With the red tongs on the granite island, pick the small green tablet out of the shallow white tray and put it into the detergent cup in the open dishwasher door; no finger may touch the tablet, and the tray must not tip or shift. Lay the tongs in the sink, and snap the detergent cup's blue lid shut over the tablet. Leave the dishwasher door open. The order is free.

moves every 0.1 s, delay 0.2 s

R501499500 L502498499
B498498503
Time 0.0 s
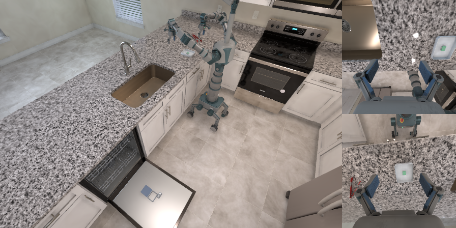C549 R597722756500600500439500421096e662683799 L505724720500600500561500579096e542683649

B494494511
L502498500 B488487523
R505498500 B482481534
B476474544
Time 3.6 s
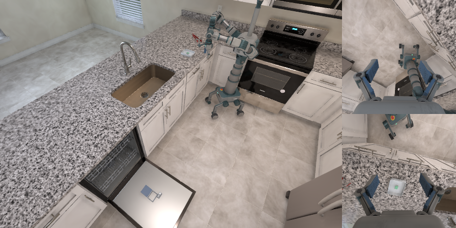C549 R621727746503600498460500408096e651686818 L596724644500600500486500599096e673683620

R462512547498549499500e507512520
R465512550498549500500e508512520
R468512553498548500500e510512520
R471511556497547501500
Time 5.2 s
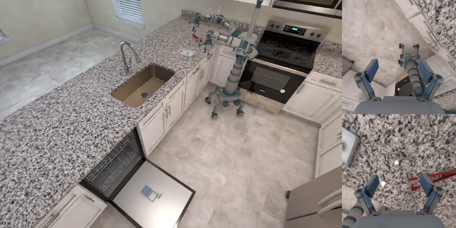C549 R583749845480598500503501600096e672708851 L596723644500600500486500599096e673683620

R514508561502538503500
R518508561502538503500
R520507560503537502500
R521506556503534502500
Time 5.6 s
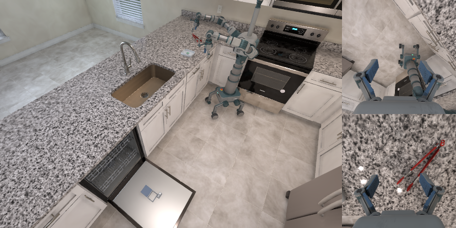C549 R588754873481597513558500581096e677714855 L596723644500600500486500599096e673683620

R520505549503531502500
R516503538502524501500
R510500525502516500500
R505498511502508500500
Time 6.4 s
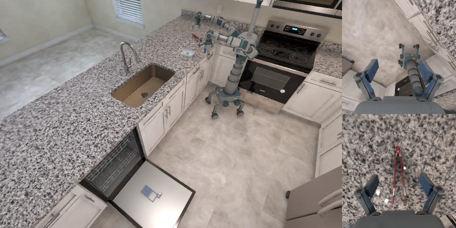C549 R599759901491596526594500533096e676716855 L596723644500600500486500599096e673683620

hold
R502497498
R503496497
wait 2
R502500498500500500491
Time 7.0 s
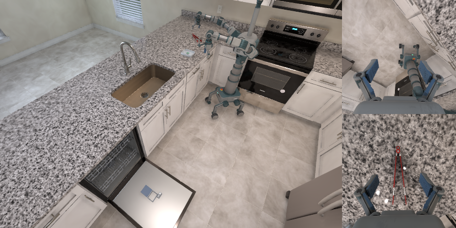C549 R599758901491596526594500534096e677716855 L596723644500600500486500599096e673683620

R503509494498501500500
R504520489496501499479
R504531484494501498500
R504537483493501498494
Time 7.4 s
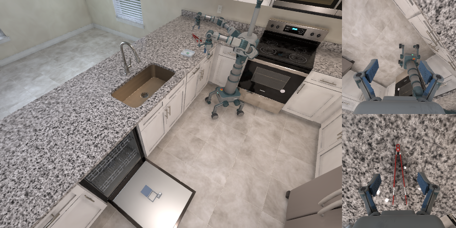C549 R599762900492597524595500533084e678717856 L596723644500600500486500599096e673683620

R503535487495501499500
R503530493
R502524497
R502518498
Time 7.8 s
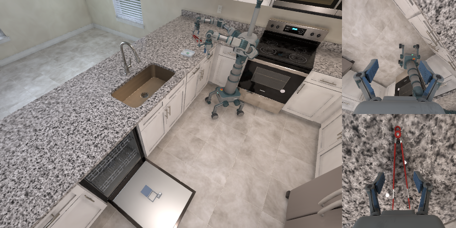C549 R600778894495598517595500531072e678722857 L596723644500600500486500599096e673683620

R502509498
hold
R502498499499500500500
hold
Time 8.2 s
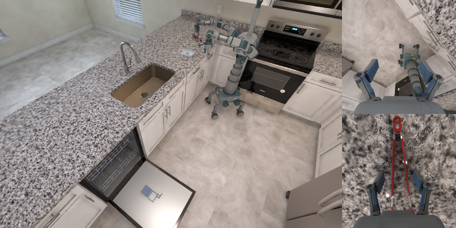C549 R600785894494598517595500531072e679724857 L596723644500600500486500599096e673683620

hold
R501497499500500500460
R501497499500500500460
R502497499501500500460
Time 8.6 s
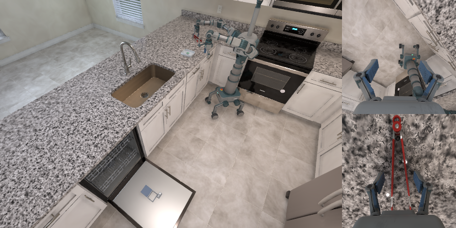C549 R600785894494599516595500531072e678724857 L596723644500600500486500599096e673683620

R502498498501500500471
R501498498500500501500
hold
hold
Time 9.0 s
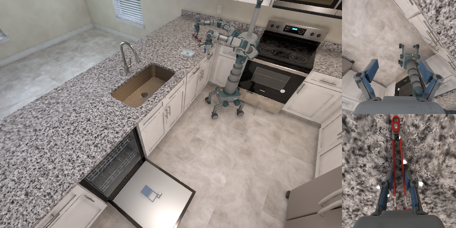C549 R600785894494598517595500531028e678724857 L596723644500600500486500599096e673683620

hold
R502489498
R502480497
R503473496500500499500
R504470493
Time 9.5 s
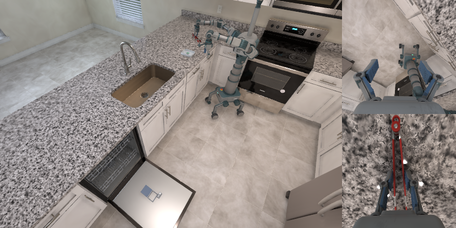C549 R600784894494598516595501531028e679724857 L596723644500600500486500599096e673683620

R505470490
R505472490
R505477491
R504482492
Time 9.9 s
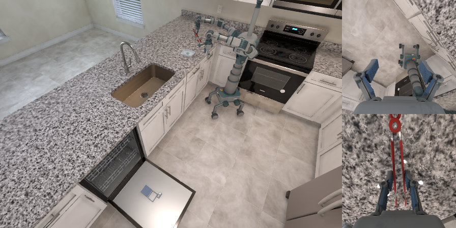C549 R601772891495599516595500531028e680722858 L596723644500600500486500599096e673683620

R502490495
hold
hold
hold
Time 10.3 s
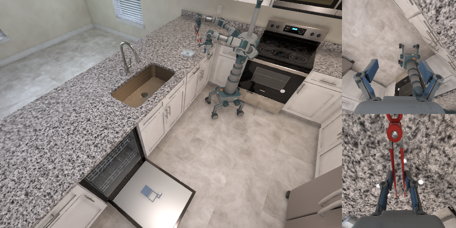C549 R602765888495598517595500531028e682721858 L596723644500600500486500599096e673683620

R502497499500499500490
R502497498500499500490
R502497498500500500490
R502498499500501500490
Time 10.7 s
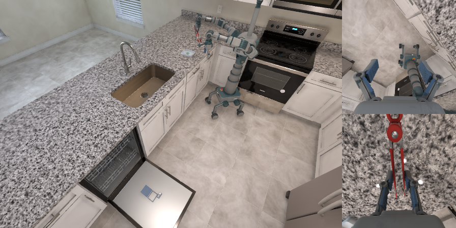C549 R602765888495599516595500532026e682721858 L596723644500600500486500599096e673683620

R501498499500500501490
R501497499500500501494
R502497499500500500500
hold
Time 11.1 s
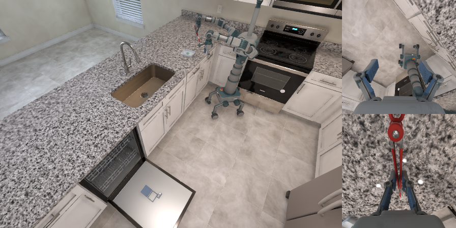C549 R602765888495599516595500532012e682721858 L596723644500600500486500599096e673683620

hold
hold
R504486496502500501500
R504474492503499502500
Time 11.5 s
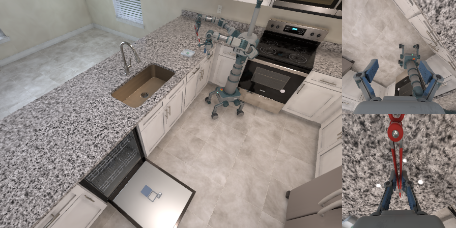C549 R602765888495599516595500532012e682721858 L596723644500600500486500599096e673683620

R498466484505493503500
R490464474508486504500
R479468464510479505500e496488496
R472475458511473506500
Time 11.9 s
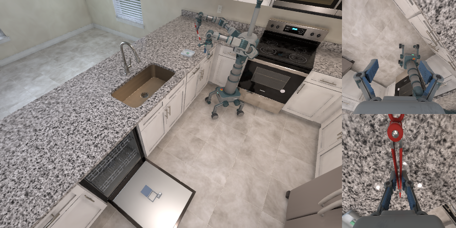C549 R601754884489597522592501539012e684720859 L596723644500600500486500599096e673683620

R470479455510471508500
R471482453509471510500
R473484452508470511500
R475486451506470511500
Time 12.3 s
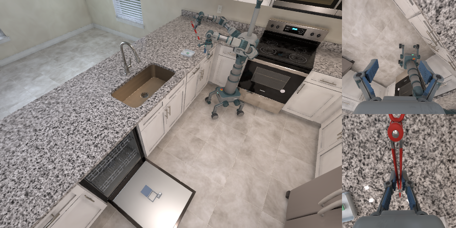C549 R588745866469590530569500572012e682717858 L596724644500600500486500599096e673683620

R477487450505470512500
R479488449504470513500
R481488448502469514500
R483489447500469514500e500499500
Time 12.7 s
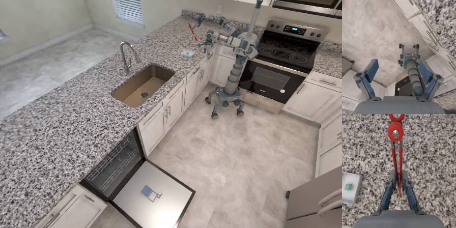C549 R577739844443580519531500595012e682717857 L596723644500600500486500599096e673683620

R486490446499470514500e497500499
R488490446498470514500e494503498
R490493446496470513500e493501497
R492493445494470513500
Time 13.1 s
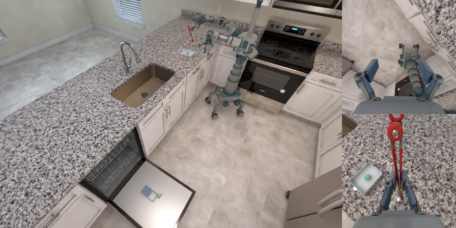C549 R569735821426566489485500599012e681717857 L596723644500600500486500599096e673683620

R495494445493470512500
R497496447492471511500
R498497451492473510500
R499498456492476509500
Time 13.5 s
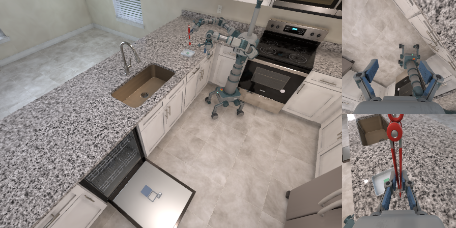C549 R565734797429550450443501582012e677718856 L596723644500600500486500599096e673683620

R501498466493482507500
R501498478495488504523
R502498489497494502500
hold
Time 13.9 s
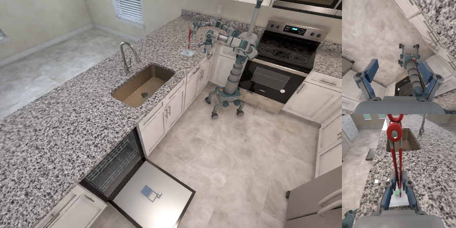C549 R565734780444536425420500559012e669721852 L596724644500600500486500599096e673683620

hold
hold
hold
hold
hold
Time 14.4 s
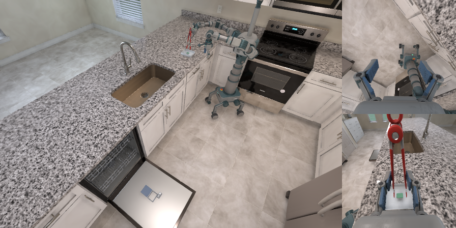C549 R565734778447534423418500557036e667723851 L596723644500600500486500599096e673683620

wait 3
R501508495501499500500
R500518491
R500523492500499500500
R500523495
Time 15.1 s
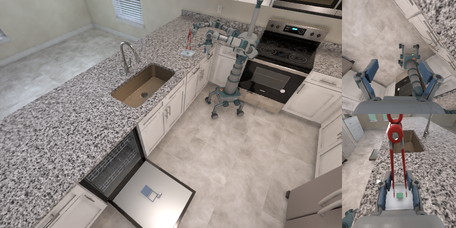C549 R564736777447535422417500556036e667723851 L596723644500600500486500599096e673683620

R501519498e496504498
R502512499e497502498
R502505499
hold
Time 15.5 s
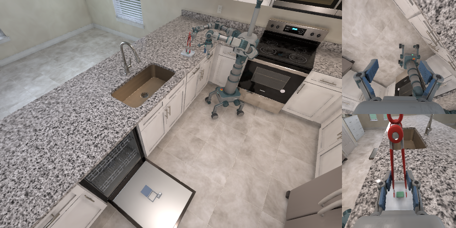C549 R564746776448534422417500555036e666726850 L596723644500600500486500599096e673683620

hold
hold
R502497499500500500490
R502498499500500500490
R502498499500500501490
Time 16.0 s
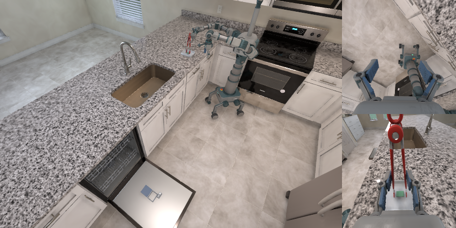C549 R564748776448534422417500555036e666727850 L596723644500600500486500599096e673683620

R502498499500500501490
R501498499500500500490
R501498499500500500490
hold
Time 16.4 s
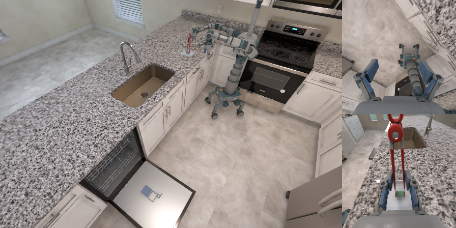C549 R564747775448534422417500555028e666727850 L596723644500600500486500599096e673683620

hold
R502496499
R501488499
R501477499
R502468498
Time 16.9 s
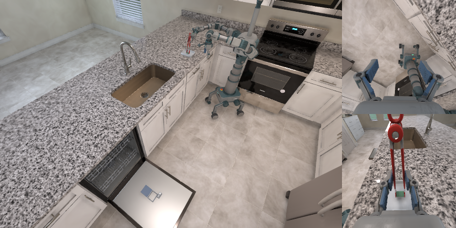C549 R564747775448534422417500555028e666727850 L596723644500600500486500599096e673683620

R502465498
R502470499
R502478499
R501488499
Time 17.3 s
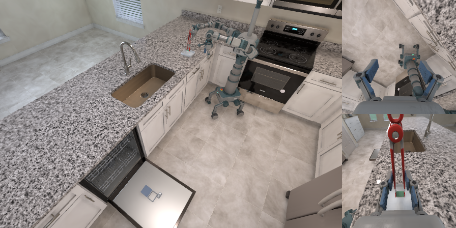C549 R564736775448534422417500555028e666723850 L596723644500600500486500599096e673683620

R501493499
hold
hold
hold
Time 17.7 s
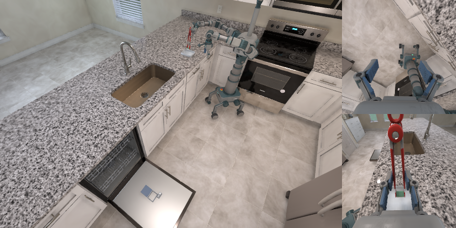C549 R564730775448534422417500555028e665721849 L596723644500600500486500599096e673683620

B503502502
B508507505
B514512508
B519517511
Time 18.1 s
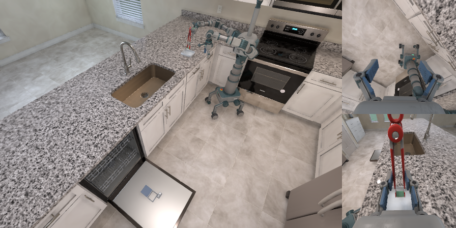C549 R563730775448534422417500555028e665721849 L596723644500600499486501599096e672683620

B524522514
B529527517
B534530520
B538534523
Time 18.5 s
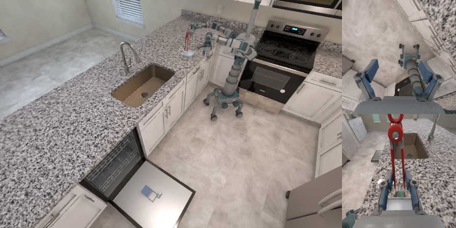C549 R553730759451534420415500552028e653721838 L591723629500600499482501598096e669683609

B541537525
B545540527
B548542528
B550545530
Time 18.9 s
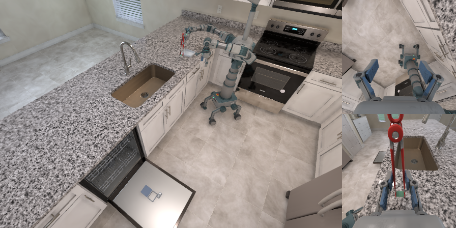C549 R537730727457534416411500546028e632721816 L584723601500600500475500597096e663683588

B550547531
B552548531
B552548531
B552547532
